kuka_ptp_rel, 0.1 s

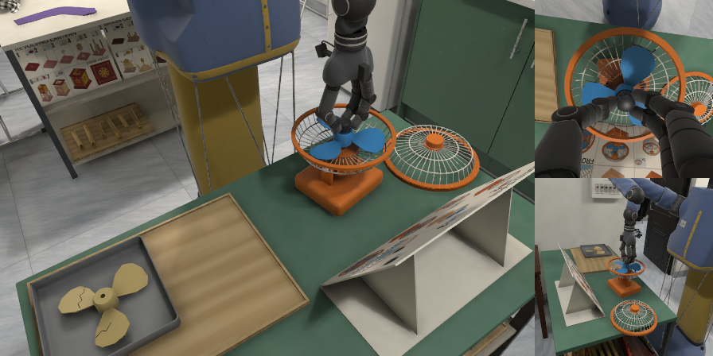R joints 114 20 -106 125 -71 14 97, 574 14 203, 1 0 -100, -10 99 0, 19, tips 0 -21 176, 15 21 178, -15 20 177. Torso joints 687. Camera 1140 -468 755, -64 32 -70, 50 87 -5

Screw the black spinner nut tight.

PTP_REL {A1 -0.55, A2 0.00, A3 0.66, A4 -0.01, A5 -0.74, A6 -0.26, A7 10.25}
GRIP(3.9)
